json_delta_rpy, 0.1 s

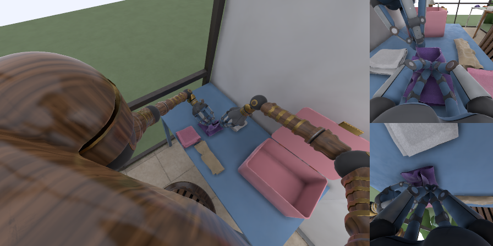R 644 91 886, -20 37 -91, -98 -17 14, 0, tips 0 -13 182, 9 -2 183, -2 7 182, -14 1 182. L 627 186 852, -27 -92 -28, -74 1 68, 8, tips 0 14 179, 17 1 180, 1 -14 177, -16 1 178. Base. Head 35 58. Camera 95 41 1684, 43 30 -85, 57 -82 0

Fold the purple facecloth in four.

{"right": {"position": {"x": 5.8, "y": 5.0, "z": -0.9}, "rotation": {"roll": 0.1, "pitch": -1.4, "yaw": 3.7}}, "left": {"position": {"x": 0.7, "y": 1.9, "z": -0.4}, "grip": 0.00}}
